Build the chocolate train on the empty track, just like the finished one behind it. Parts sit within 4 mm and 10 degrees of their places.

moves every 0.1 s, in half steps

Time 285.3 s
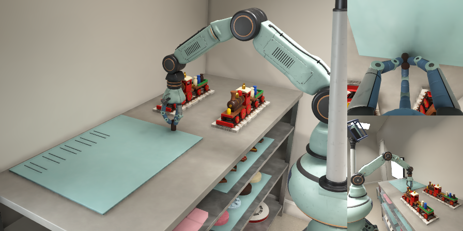C523 R505663611500600501443499582013t500486646i513507646m487507646e567557569

R523460519498500497500
R543458535497502495500
R560460552496504493500
R573466561495504492500
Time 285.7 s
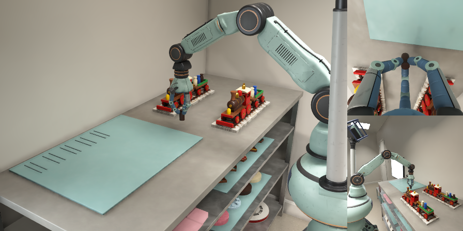C523 R515654619504600498445504583013t500486646i513507646m487507646e572553571

R578466565493504493500
R578468565493506493500
R579468566493506493500
R579468566494506494500
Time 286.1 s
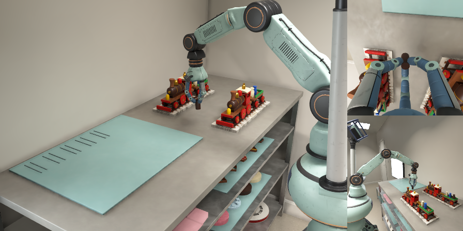C523 R533647634508599492449511585013t500486646i513507646m487507646e580551578

R579466566493506497500
R582466567493506497500
R581468565496504498500
R578468565496504498500
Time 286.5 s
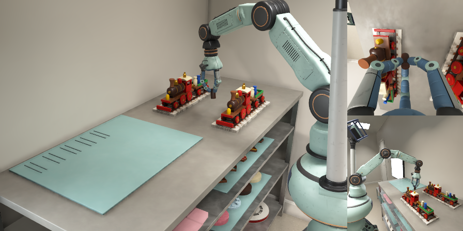C523 R551639648509599488452515587013t500486646i513507646m487507646e588551585

R579468566496506500500
R579468566
R581466565498504501500
R580468564498504501500
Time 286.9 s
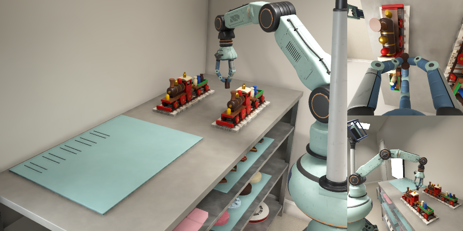C523 R568632662508599485455517588013t500486646i513507646m487507646e596554592

R581468565501504502500
R581468565502502503500
R581466565505502504500
R580468564507502503500
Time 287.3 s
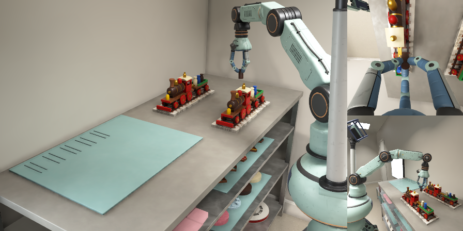C523 R586624677505599487457514589013t500486646i513507646m487507646e605559600

R580468564508500505500
R581474565510498505500
R578490562514498503500
R570514556517498504500
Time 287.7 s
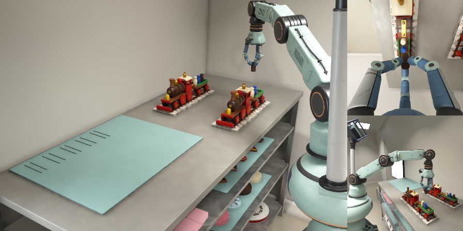C523 R603621691501600495456505589013t500486646i513507646m487507646e615567608

R554548544515498502500
R537578529512498500500
R518588514
R505582504500500500500
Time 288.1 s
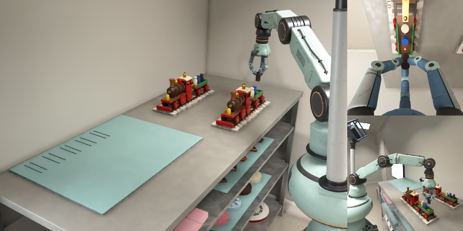C523 R610637696500600501454499589013t500486646i513507646m487507646e619568609

R498562501
R498540501
R499520498
hold
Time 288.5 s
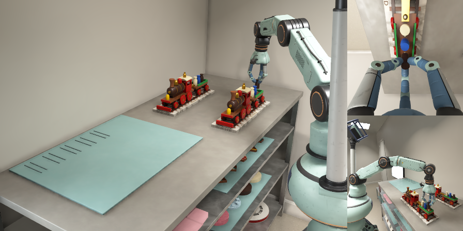C523 R610645696500600501454500589013t500486646i513507646m487507646e618571610

hold
hold
hold
R502508499503500501500
R501516497
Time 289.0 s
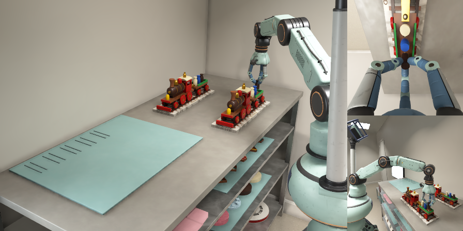C523 R610646696500600502454498589013t500486646i513507646m487507646e618570610

R501518497503500501500
R500518500
R500518500
R500516500
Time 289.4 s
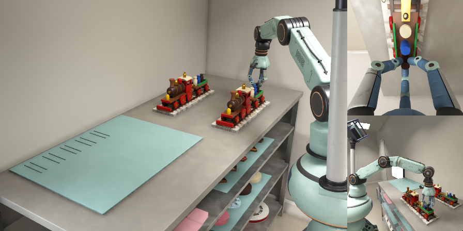C523 R610650696500600503454498589013t500486646i513507646m487507646e618570610

R500508500
R500502500i497497498m503497498
hold
hold
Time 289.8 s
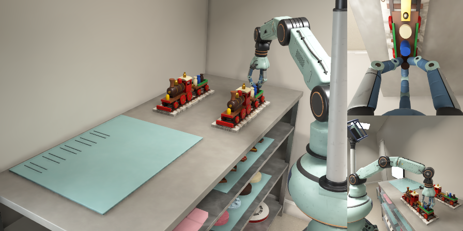C523 R610651696500600503454498589012t500486646i513507646m487507646e618570610

hold
Rt500501499i498499499m502499499
Rt500501500i500501500m500501500
Rt500498500i502501500m498501500
Rt500496500i504502500m496502500
hold
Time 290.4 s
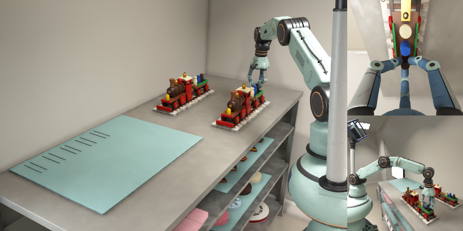C523 R610651696500600503454498589016t500484646i514508646m485508646e618570610

Rt500497500
Rt500498500i501501500
Rm499501500
Rt500499500
hold
Ri501501500
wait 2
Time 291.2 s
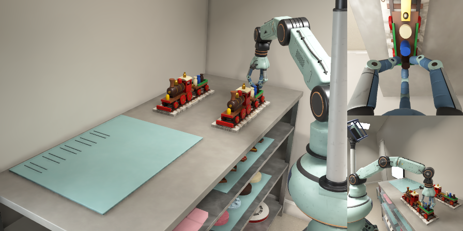C523 R610651696500600503454498589024t500480646i517510646m483510646e618570610

R500488500
R500472500t500493500i506503500m494504500
R500452500t500481500i516509500m484510500
R501436497t500470500i525515500m475515500
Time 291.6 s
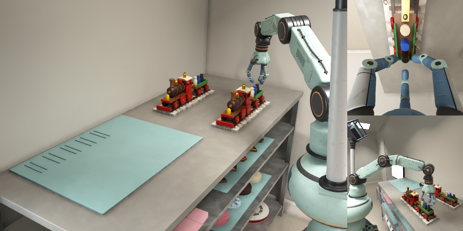C523 R610643696500600503454497589045t500468647i526515646m474515646e618568609

R511422491t500464500i531519500m469518500
R524412485t500462500i534520500m466520500
R535412476t500469500i530517500m470518500
R540416473t500481500i521512499m479512499
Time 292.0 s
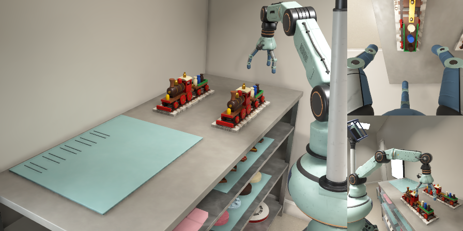C523 R616624692500600503454497589135t500424647i565538647m435538647e621559604

R536426475
R531440478t500495499
R524456485
R515470490t500499499
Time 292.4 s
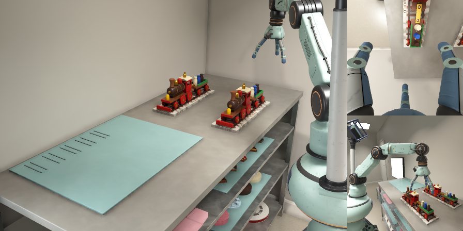C523 R622612688500600503455497589142t500417646i572541646m429541646e624552599

R507486496
Rt500501500
hold
hold
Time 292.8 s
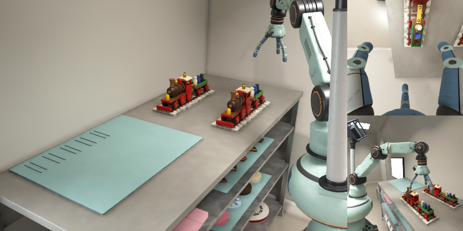C523 R623611687500600503455498589142t500418646i572541646m429541646e624551599

hold
hold
hold
hold
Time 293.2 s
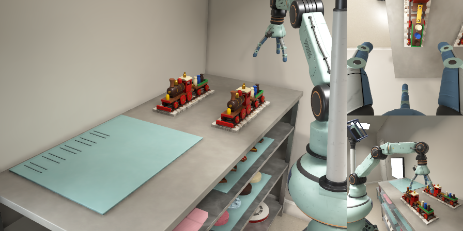C523 R623611687500600503455498589142t500418646i572541646m429541646e624552599

hold
hold
hold
hold
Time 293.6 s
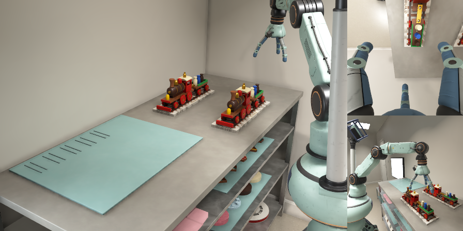C523 R623611687500600503455498589142t500418646i572541646m429541646e624552599

done
